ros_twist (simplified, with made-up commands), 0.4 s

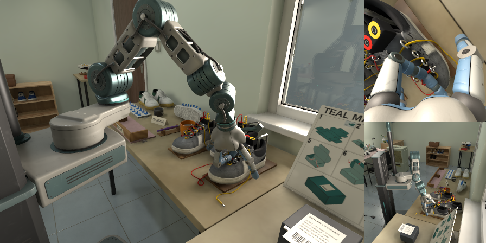R 390 -358 70, 35 -4 -94, -90 27 -34, 0, tips 0 -7 127, 97 0 156, 0 9 127, -106 0 152. Base. Camera -229 -583 456, 77 54 -35, 58 -82 0

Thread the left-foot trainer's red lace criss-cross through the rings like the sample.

twist: {linear: {x: -0.001, y: -0.018, z: 0.000}, angular: {x: 0.06, y: -0.03, z: -0.18}}
gripper: {position: 0.000}
thumb: {thumb_x: 0.000, thumb_y: 0.000, thumb_z: 0.000}
index: {index_x: 0.000, index_y: 0.000, index_z: 0.000}
middle: {middle_x: 0.000, middle_y: 0.000, middle_z: 0.000}
ring: {ring_x: 0.000, ring_y: 0.000, ring_z: 0.000}
cmd_vel: {linear: {x: 0.000, y: 0.000}, angular: {z: 0.000}}
